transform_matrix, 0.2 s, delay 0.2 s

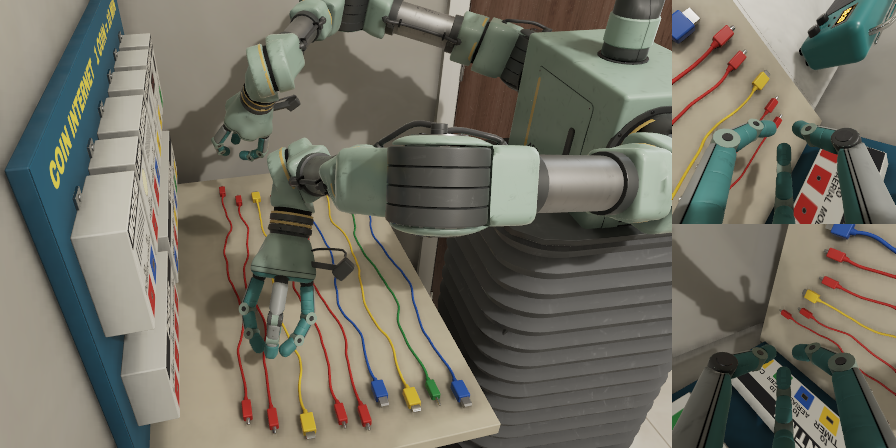R 604 -255 1011, 32 -49 -81, 11 87 -48, 23, tips 0 -19 146, 17 10 147, -17 9 147. L 564 203 948, 24 60 -76, 6 77 63, 23, tips 0 20 146, 16 -9 146, -17 -10 146. Base. Camera 556 709 1504, -12 -80 -58, -99 15 0
right matrix: -0.942 0.111 0.318 0.604 -0.061 0.872 -0.486 -0.255 -0.331 -0.477 -0.814 1.011; gripper: 0.023; thumb: 0.000 -0.019 0.146; index: 0.017 0.010 0.147; middle: -0.017 0.009 0.147
left matrix: -0.969 0.063 0.238 0.564 0.198 0.774 0.602 0.203 -0.146 0.631 -0.762 0.948; gripper: 0.023; thumb: 0.000 0.020 0.146; index: 0.016 -0.009 0.146; middle: -0.017 -0.010 0.146
base: 0.000 0.000 0.000

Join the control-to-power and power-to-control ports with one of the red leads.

right matrix: -0.993 -0.021 0.113 0.627 -0.091 0.748 -0.657 -0.305 -0.071 -0.663 -0.745 0.928; thumb: 0.000 -0.019 0.147; index: 0.017 0.009 0.147; middle: -0.017 0.010 0.147
left matrix: -0.999 -0.035 0.011 0.587 -0.018 0.726 0.688 0.182 -0.032 0.687 -0.726 0.911; index: 0.017 -0.009 0.147; middle: -0.016 -0.009 0.147
